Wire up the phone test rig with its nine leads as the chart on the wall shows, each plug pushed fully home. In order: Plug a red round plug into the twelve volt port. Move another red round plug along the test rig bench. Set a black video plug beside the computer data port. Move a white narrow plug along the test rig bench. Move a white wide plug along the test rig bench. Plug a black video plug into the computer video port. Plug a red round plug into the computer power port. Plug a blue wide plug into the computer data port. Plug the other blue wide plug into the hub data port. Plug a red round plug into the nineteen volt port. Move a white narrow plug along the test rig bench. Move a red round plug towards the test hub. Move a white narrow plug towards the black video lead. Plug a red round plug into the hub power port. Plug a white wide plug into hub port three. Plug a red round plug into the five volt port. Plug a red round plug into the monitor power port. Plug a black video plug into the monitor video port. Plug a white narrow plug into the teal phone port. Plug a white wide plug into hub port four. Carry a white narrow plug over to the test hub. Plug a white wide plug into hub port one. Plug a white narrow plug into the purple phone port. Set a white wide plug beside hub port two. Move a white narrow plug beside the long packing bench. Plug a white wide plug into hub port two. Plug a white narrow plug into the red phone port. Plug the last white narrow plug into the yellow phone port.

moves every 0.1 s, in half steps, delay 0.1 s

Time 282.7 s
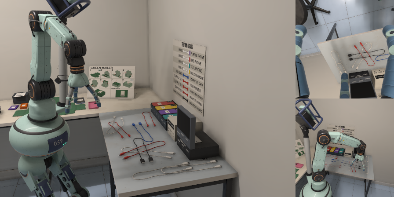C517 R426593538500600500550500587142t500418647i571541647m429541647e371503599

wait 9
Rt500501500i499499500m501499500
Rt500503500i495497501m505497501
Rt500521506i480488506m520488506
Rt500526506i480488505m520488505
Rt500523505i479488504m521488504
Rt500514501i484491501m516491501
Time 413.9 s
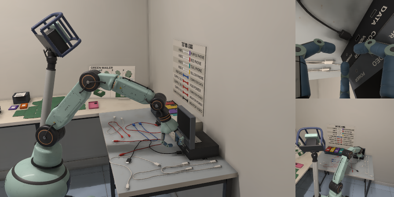C517 R537659565536593504593464511038t500473633i523513633m477514632e433576576

R500500500
hold
Rt500509501
Rt500507507
Rt500514500
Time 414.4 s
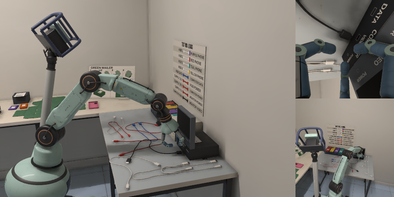C517 R537659565535593504593464511034t500478634i523513633m477514632e433576576

Rt500519491
Rt500519491
Rt500518489
Rt500517487
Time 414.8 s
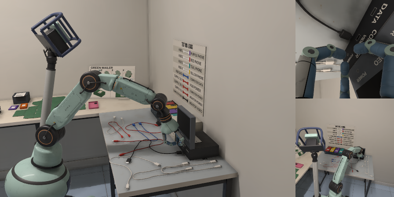C517 R537659565536593504593464511020t500499628i523513633m477514632e433576576

Rt500516486
Rt500514485
Rt500513485
Rt500511487
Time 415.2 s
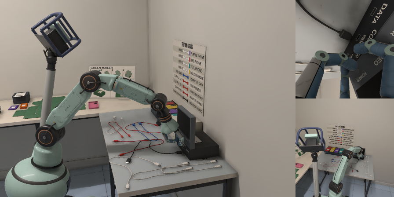C517 R537659565536593504593464511032t500519610i523513633m477514632e433576576

hold
hold
R500510503500502500500
R501520506
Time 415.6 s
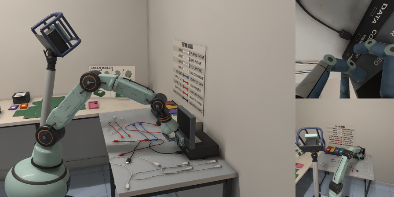C517 R538659565536593504593464511038t500528600i523513633m477514632e434576576

R503534510500504500500t500500501
R505544513501504498500t500500502
R503552512501504498500t500500502
R503550507500504500500
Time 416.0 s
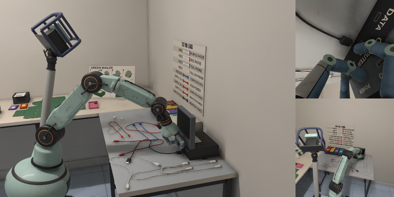C517 R538667567536593503593464508038t500528601i523513633m477514632e436578577

R502536504
R499526502
R500516500
R500510500
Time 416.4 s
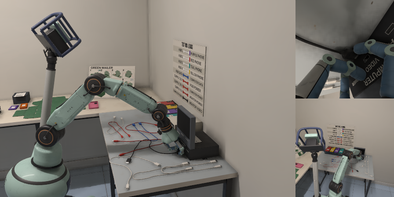C517 R538675567536593502593464507038t500528602i523513633m477514632e438580577

hold
hold
hold
R500500500
R500496500
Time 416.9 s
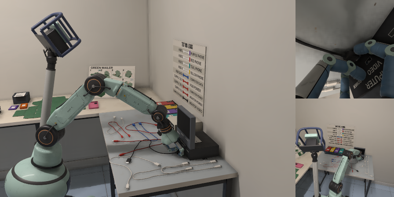C517 R538675568536593503593464507038t500528602i523514632m477514632e438580577

hold
hold
hold
hold
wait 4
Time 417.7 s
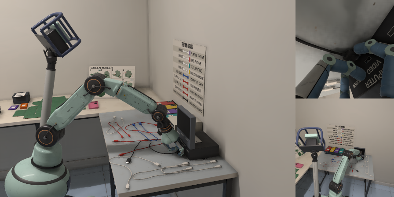C517 R538674568536593502593464507039t500528602i523513633m477514632e438580577

Ri494496502m506496502
hold
Ri493496501m506496502
Ri493497502m508496500
Ri493496502m508496500
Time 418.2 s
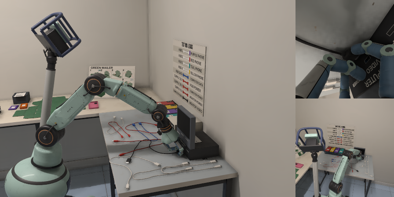C517 R539674568536593503593464507029t500528602i517510634m483510634e438580577

Ri493496502m508496500
R500506500i492496499m509496498
Ri492496498m510496496
R500510500t500500499
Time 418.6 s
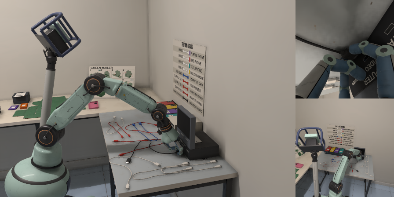C517 R539673568537593503593463507026t500528602i516508637m484508637e438580577

Rt500500498
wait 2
R500496500t500500501
R500482500500500500500
R500466500t500500502m509498496
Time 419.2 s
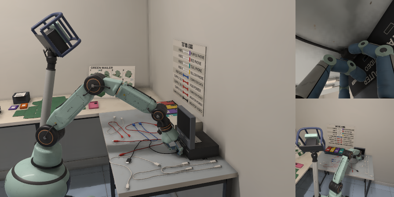C517 R539672568536593503593464507025t500528601i516506638m485506637e437579577

R500462500t500500501i491499498m509499496
R500468500t500500498
R500478500i491498498
Ri491498498
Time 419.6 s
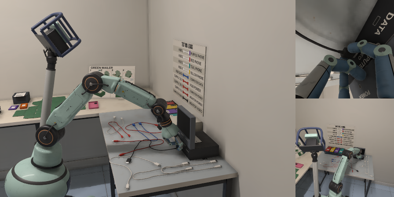C517 R539665568537593503593463507025t500528601i516506639m484506637e435577577

hold
hold
R500500500
R498498499
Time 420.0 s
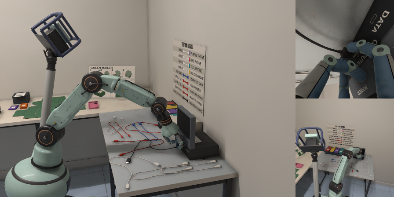C517 R539664568537593503593463507025t500528600i516504640m484506638e435577577

R495496489500496503500
R492490477500490507500
R488484462498482513500
R485480452497478518500
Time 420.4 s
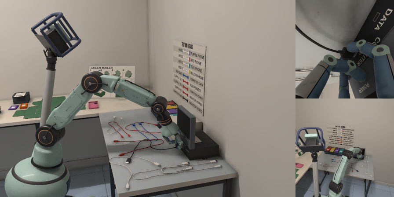C517 R537663564533594504594467512025t500528600i516504640m484506638e436578575

R488482459497482515500
R491488474499488509500
R495494487499494504500
hold
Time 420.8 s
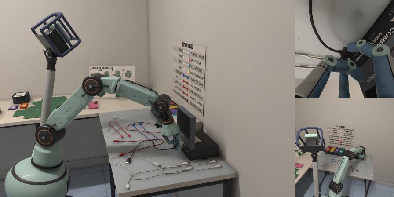C517 R534659557524597506594476524025t500528600i516504640m484506638e437580572

hold
hold
R499504509501500498500
R498510520505500496500
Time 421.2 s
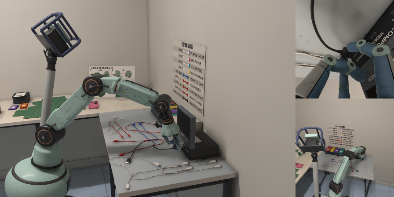C517 R534659557523597506594476524025t500528600i516504640m484506638e437580572

R498516533512502494500
R497522542517504490500
R497526545517504487500
R498528540517504487500
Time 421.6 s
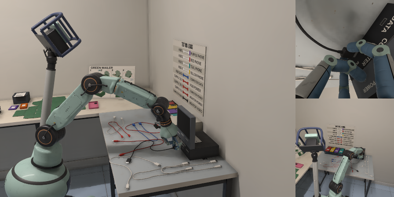C517 R534664566531594515593467519025t500528600i516504640m484507638e435577574

R504524525511502491500
R509520509506502495500
R506512502
hold
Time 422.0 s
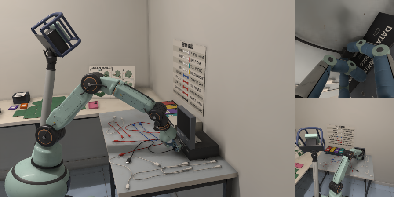C517 R535668569535591520591462515025t500528600i516504640m484507638e435578574

hold
R507498500506502502500t500500502i491499497
R514496500510506503500i491498497
R514498500t500500499i491498498
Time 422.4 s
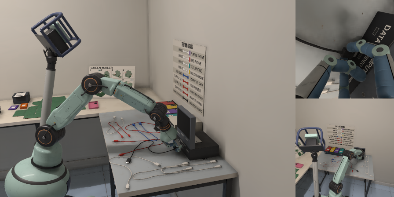C517 R537668570535591523592462512025t500528601i516503641m484507638e437579573

R512500501503502500500
R510500503t500500499i491499498
R510500503i491499498
R508500503501500496500
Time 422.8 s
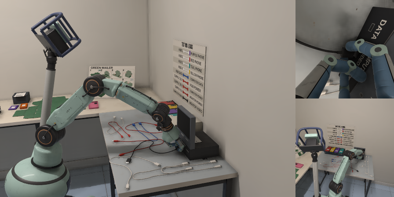C517 R539668570535591524592462511025t500528600i516501642m485507638e438581573

R504500501500500493500
R504500501501500491500
R504500501503500492500
R504500501
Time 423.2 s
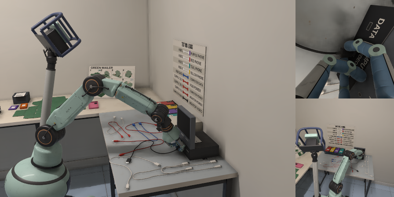C517 R540668570540588525590457510024t500528600i515498642m485507637e437580573

hold
hold
hold
R496500499
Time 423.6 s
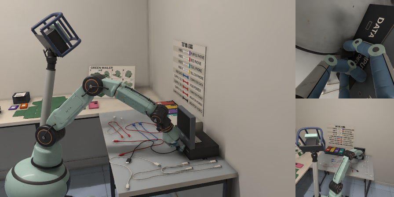C517 R540668570540588525589456510024t500528600i515498641m485507637e437580573

R490500497503502500500
R485500497505514496500
R484502496506524495500
R487502501506524495500
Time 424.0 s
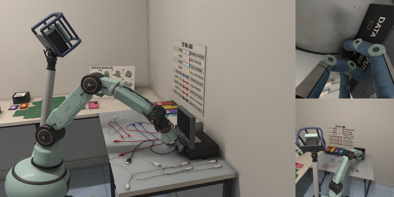C517 R538668569544587525589454502024t500528600i515499642m485508637e435578573

R495504504505518496500
hold
hold
hold
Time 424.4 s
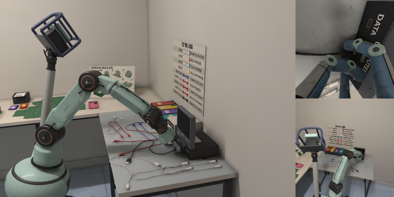C517 R537668570548585522588452492024t500528600i515499642m486508637e433575574

R506498502503514517500
R510496503506526533500
R513498502503520527500
R512500501
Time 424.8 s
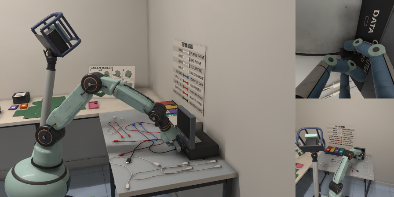C517 R539668570537591519592467480024t500528600i515499642m486508637e437579574

R510500503
R509500504
R508498503501500496500
R508500503501500491500
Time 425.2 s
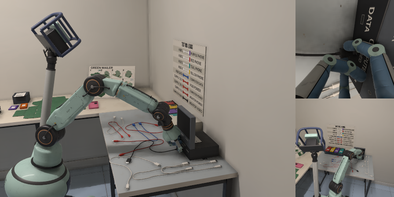C517 R540668570537591519592467479024t500528600i514497641m485506637e438580574

R509500501501500491500
R506500502501500491500
R506500502
hold
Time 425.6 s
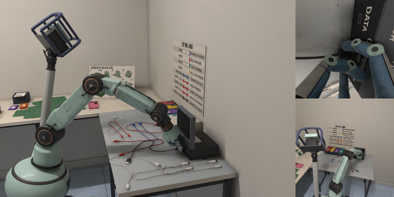C517 R541667570542589520590462479024t500528600i514496640m484506637e437579574

hold
hold
R494502498502502497500
R485500497503502492500
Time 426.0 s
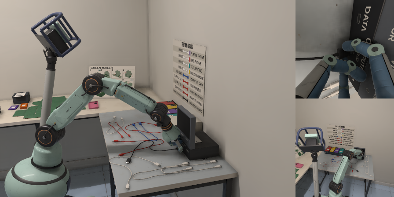C517 R541667570542589520590462479023t500528600i514496640m485506637e437579574

R481500499502504487500
R482500502504506484500
R490500500504506488500
hold
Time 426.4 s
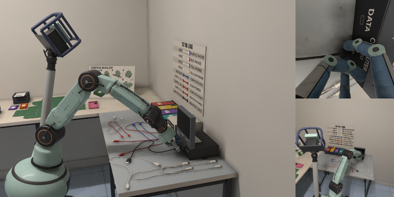C517 R538668570552583521585454474024t500528600i515498642m486508637e431574575

hold
hold
R500484500
R498468499499498502500
